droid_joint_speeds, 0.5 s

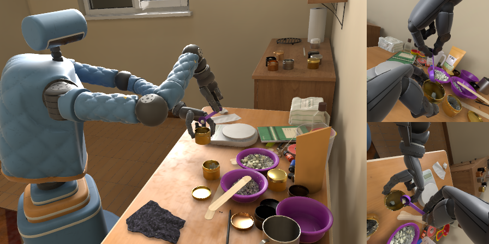R joints 104 52 -71 97 71 -90 -29, 640 -346 197, 16 -61 -78, 50 73 -47, 0, tips 17 40 123, 24 53 124, 6 53 124, -14 42 56. L joints 88 -15 -88 61 41 -27 103, 580 -332 105, -19 -81 -55, -97 23 0, 53, tips 17 -10 124, 27 -80 125, 6 -78 124, -14 -43 57. Torso joints 155. Camera 119 -1286 667, 34 84 -43, 91 -41 -9

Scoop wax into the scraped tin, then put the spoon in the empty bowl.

[-0.57, 0.84, 0.33, 0.50, 0.28, 1.33, 0.05, 1.00, 0.000, 0.000, 0.000, 0.000, 0.000, 0.000, 0.000, 0.000, 0.000, 0.000, 0.000, 0.000, 0.00, 0.00, 0.00, 0.00, 0.00, 0.00, 0.00, 0.61, 0.000, 0.000, 0.000, 0.000, 0.000, 0.000, 0.000, 0.000, 0.000, 0.000, 0.000, 0.000, 0.000]
